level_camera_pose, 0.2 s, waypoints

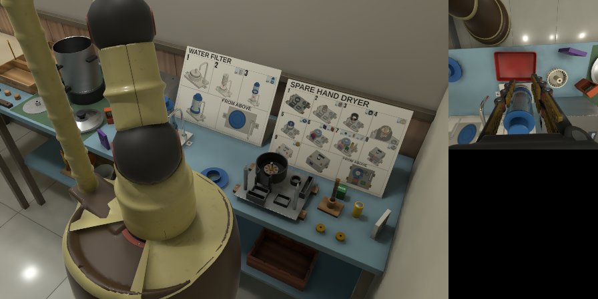R -313 819 1083, 1 100 0, -87 0 50, 39. Base. Camera 969, -1 67 74, 100 2 0
R422705521501600500413500550039 B500500500

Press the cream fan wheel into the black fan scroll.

R412707530500600501413499550039
